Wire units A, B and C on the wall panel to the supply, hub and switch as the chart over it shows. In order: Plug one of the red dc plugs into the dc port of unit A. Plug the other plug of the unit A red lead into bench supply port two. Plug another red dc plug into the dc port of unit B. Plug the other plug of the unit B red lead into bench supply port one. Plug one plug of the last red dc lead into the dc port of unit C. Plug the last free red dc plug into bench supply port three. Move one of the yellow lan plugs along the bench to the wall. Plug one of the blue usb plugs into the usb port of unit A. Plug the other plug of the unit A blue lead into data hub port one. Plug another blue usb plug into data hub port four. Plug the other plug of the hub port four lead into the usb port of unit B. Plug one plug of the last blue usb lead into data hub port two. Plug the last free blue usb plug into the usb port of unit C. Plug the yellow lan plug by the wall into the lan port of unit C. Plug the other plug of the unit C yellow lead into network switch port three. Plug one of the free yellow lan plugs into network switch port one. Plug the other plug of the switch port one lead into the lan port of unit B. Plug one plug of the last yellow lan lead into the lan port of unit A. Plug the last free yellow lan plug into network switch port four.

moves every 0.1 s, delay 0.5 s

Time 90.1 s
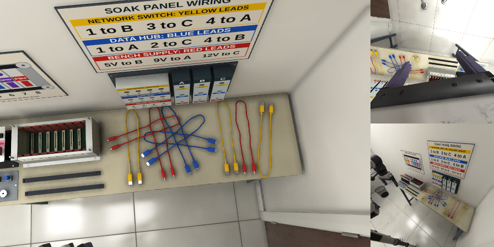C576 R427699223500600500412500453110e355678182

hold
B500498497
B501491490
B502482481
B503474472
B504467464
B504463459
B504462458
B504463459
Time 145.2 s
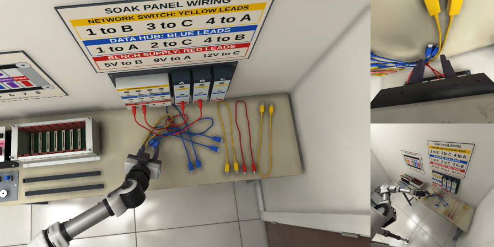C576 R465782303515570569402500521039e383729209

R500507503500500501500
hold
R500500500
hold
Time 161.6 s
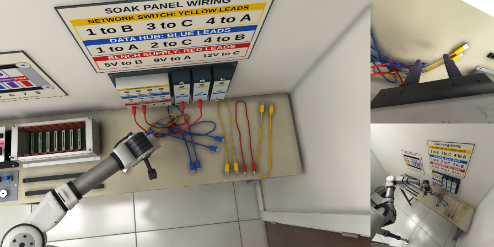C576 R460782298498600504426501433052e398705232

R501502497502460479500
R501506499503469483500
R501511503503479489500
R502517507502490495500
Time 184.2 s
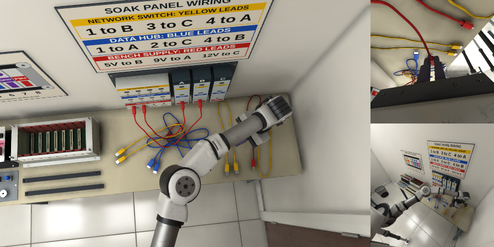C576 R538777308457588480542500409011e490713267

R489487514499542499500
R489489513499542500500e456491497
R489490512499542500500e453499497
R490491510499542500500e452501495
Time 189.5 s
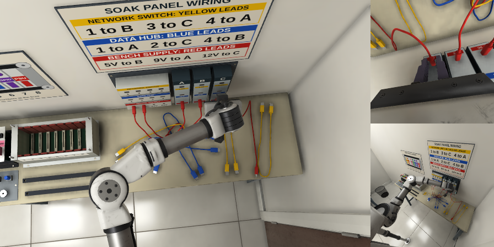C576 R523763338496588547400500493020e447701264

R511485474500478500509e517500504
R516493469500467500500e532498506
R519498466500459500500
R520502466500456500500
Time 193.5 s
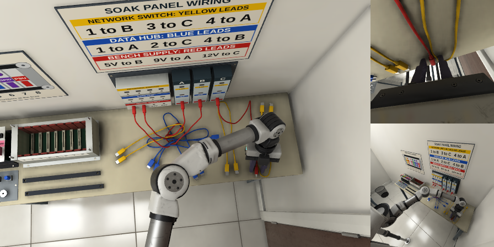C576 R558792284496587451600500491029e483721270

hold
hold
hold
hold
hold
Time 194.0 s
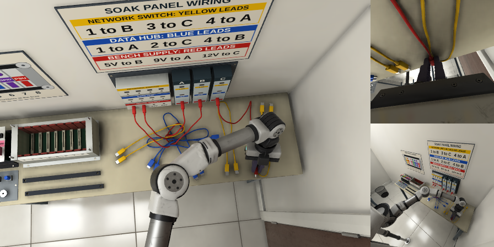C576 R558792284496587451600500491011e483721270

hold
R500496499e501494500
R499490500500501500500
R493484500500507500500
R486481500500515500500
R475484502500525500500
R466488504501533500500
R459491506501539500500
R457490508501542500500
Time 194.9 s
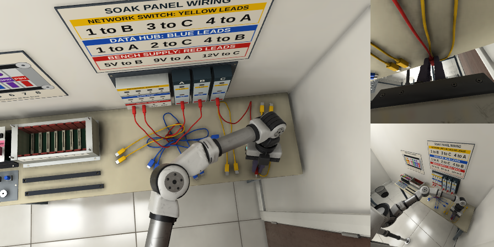C576 R558790284495587451599500489011e483719270

R456488511500543500500
R456486513500543500500
R455485515500543500500
R455484517500542500500
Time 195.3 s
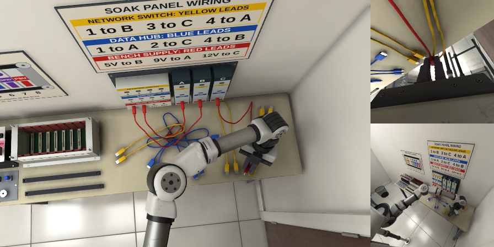C576 R546784285477588458587500451011e482715269

R455483519500542499500
R455483520500542499500
R455483522500542500500
R455484523499542500500e443489481
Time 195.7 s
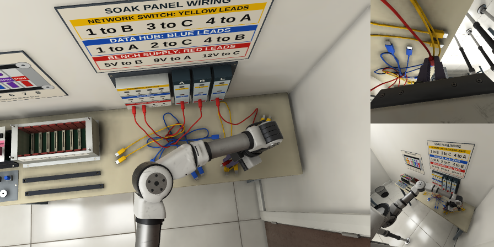C576 R528779290456588480541500409011e473708269

R454485525499542500500e435501478
R453486526499542500500e430512474
R454488528500543500500e433511468
R455490529500543500500
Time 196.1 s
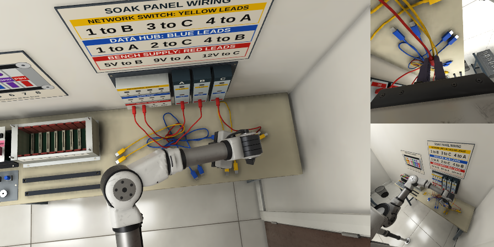C576 R509772298454588510480500402011e455698265

R457492529500541500500
R460495529500536500500
R470498528500526500500
R481499525500516500500
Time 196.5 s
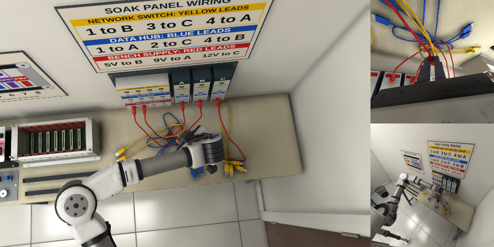C576 R490766308468589533427500432011e430697256

R491500519500508501500
R496501512
hold
hold
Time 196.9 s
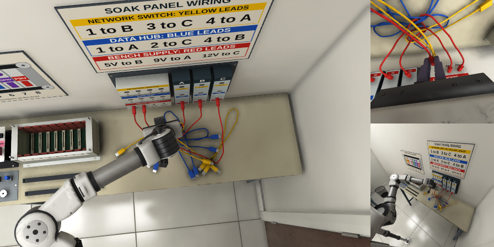C576 R473763321491589545402500481011e407701241

R501500500
hold
hold
hold
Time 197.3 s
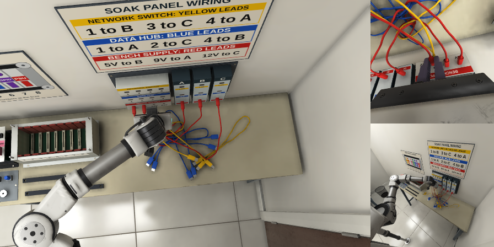C576 R470763328496589546400500491011e405704240

hold
hold
hold
R499500503
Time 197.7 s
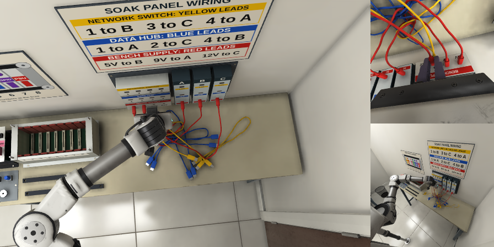C576 R470763328496589546400500491011e405704240

R499500505500499500500
R500500506
R499500506
R499500507
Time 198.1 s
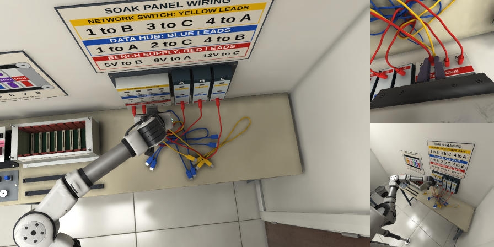C576 R470763328496589546400500491012e405704240

R499500507
R499500508
R499501509501500500500
R498501511503500500500
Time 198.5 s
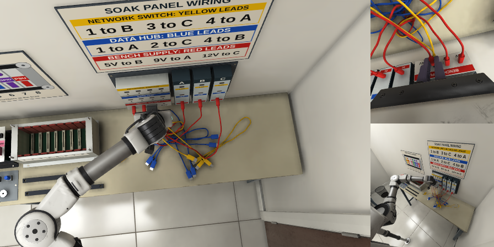C576 R470763330495589546400500491011e406704241

R498502513
hold
hold
hold
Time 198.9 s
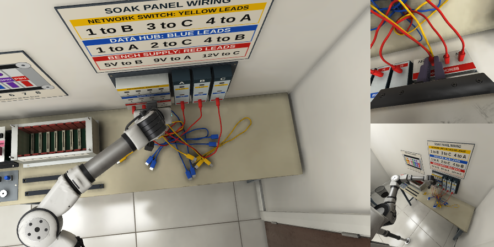C576 R469762332495589545400500491011e407704242

R498501511504499500500
R498501513
R498501513504500500500
hold
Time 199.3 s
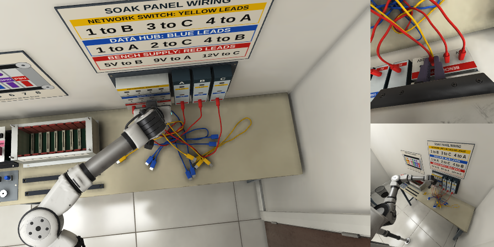C576 R469762333496589546400500491011e407705243

R499501507502500500500
R499501502500500500500
R500500500
R500500499
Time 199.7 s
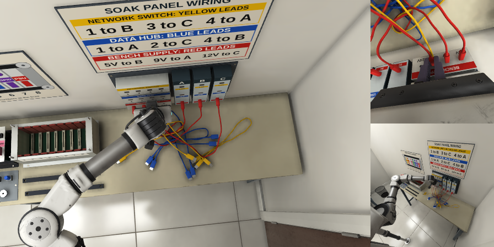C576 R469763333495589546400500490011e407705243

hold
hold
hold
R500500499499500500500
R500500499499500500510
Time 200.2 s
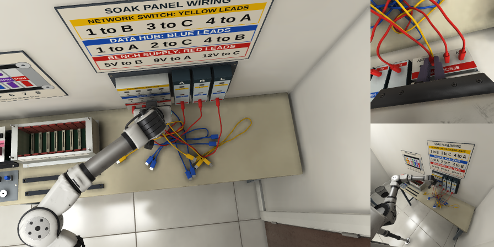C576 R469763333495589546400500491011e407704242

R501500499500500500505
hold
hold
hold
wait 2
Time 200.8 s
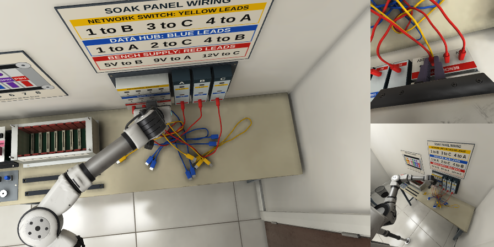C576 R469763333496589546400500491011e407704242

hold
R500500501500500500484
hold
hold
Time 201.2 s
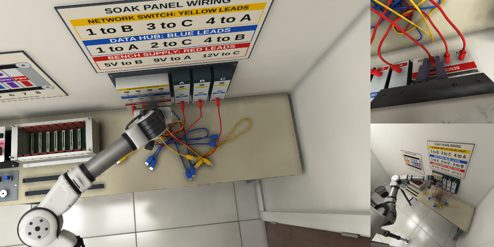C576 R470763333496589546400500491016e407704242

hold
R500501506502501500500
R499501511504501500500
R498501512504500500500
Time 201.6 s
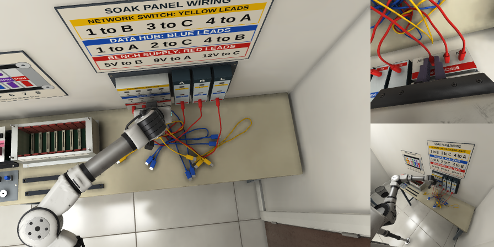C576 R469763333495589546400500491011e407704242

R499501511
R499500506502500500500
R500500500500500500500
R500500498
hold
R501500498499500500500
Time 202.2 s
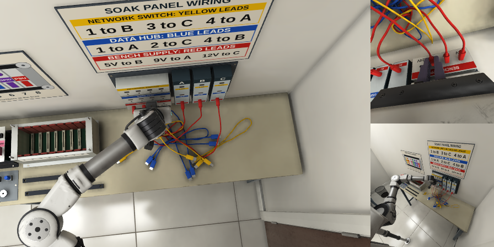C576 R469763333495588547400500491011e407705242

hold
hold
R500500498499500500510
R500500498499500500509
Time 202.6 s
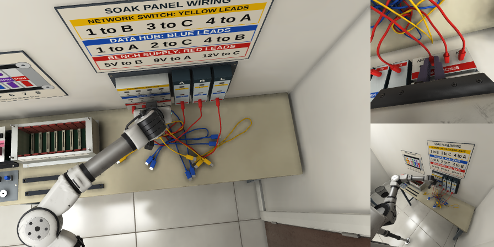C576 R469763333495588547400500491011e407704242

hold
hold
hold
hold
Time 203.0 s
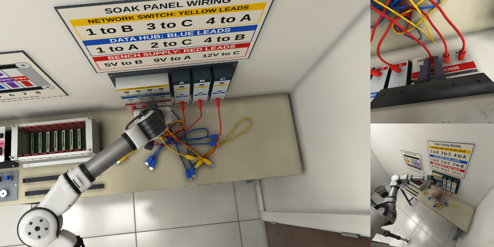C576 R469763333495588546400500490011e407704242

hold
hold
R501497497
R501492494
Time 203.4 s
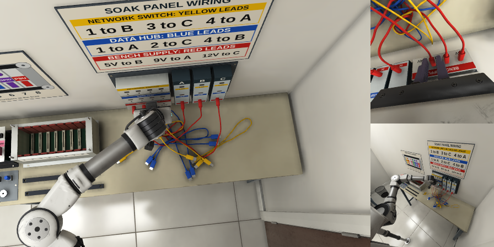C576 R469763332495589546400499490020e407704242

R502485488
R505481483499498499503
R512482476497494499500
R521486470494490499500e509487503
R532495462491485498500e514500514
R539503458489481497500e519508522
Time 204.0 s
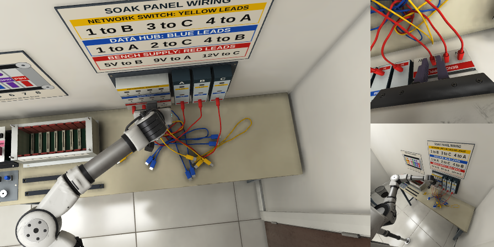C576 R470760331495589546400499491020e407703241

R543511458488478495500e523507524
R545516459487477494500e526505524
R545523463487477493500
R544530469488477492500
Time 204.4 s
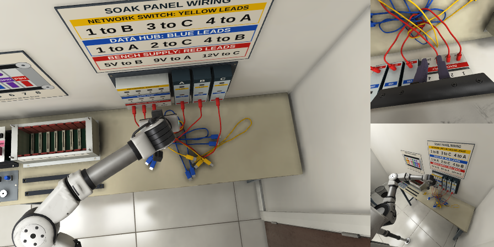C576 R476754320492591540402500480023e408698240

R542536476489477492500
R538540481491479492500
R531540488493483492500
R521536494495488494500
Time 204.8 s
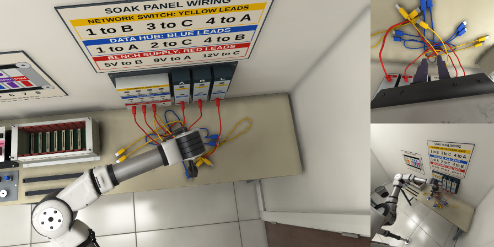C576 R494758302489597521413501451023e417700249

R511526498498494497500
R505516499500498498500
hold
R500502500
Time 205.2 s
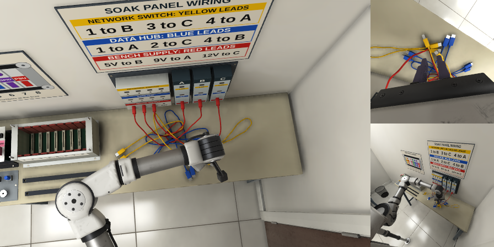C576 R510774292496600504432500426023e426708258

R500500501
hold
hold
hold
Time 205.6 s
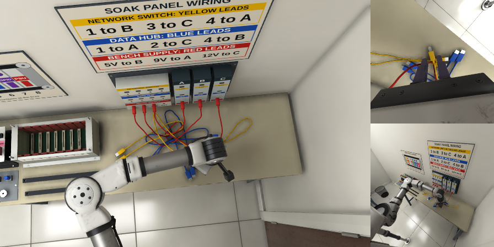C576 R515783291500600501439501421023e429715261

R499506501499499501500
R499513502499497501500
R500518502
R500518501500498500500
R499516500
R500512500
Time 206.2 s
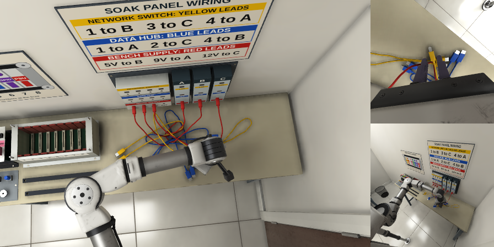C576 R515784291501600501439501421023e429716261

hold
hold
R500504500
R500504499499500500477
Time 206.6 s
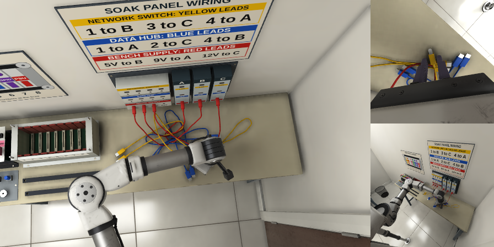C576 R514791292500600500442500419023e430719262

hold
hold
hold
hold
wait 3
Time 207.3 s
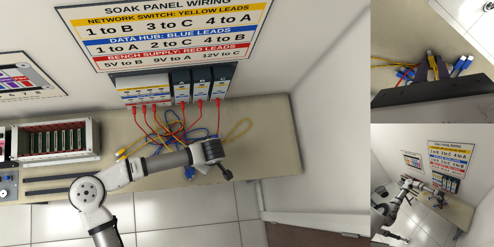C576 R514792292500600500442500419023e430720262

hold
hold
R499499499
R501494499
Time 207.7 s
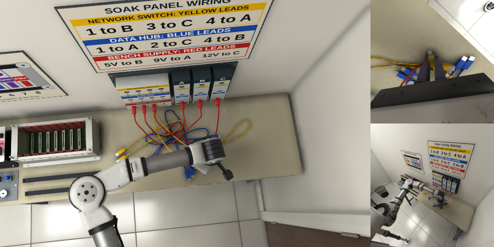C576 R515792292500600500442501419012e430720262

R509488500499499501500
R520485501500498500500
R534488503500497500500
R544494504500496500500
R550498504500495500500
R552499504501495500500
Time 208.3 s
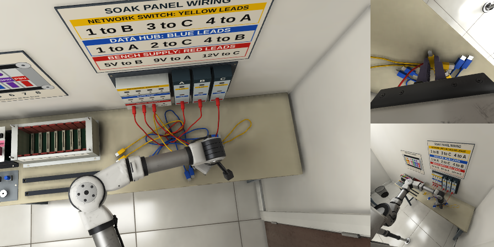C576 R515791292500600499442499419012e430719262

R553499504501495500500
R553499504500495500500
R553500504500495499500
R552500504501495499500
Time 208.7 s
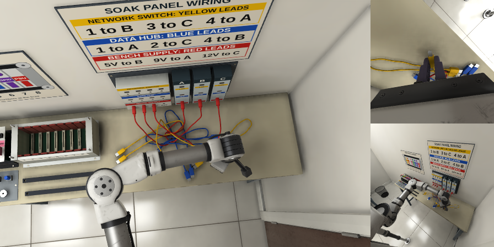C576 R530786293499600499446499416012e441718266

R547502504501495500500
R540505504500496500500
R527510503
R514513502501499499500
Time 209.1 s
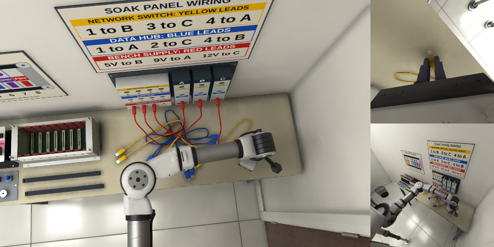C576 R552786295499600499453499412012e463718270

R505512501
R501509500
hold
R499502500
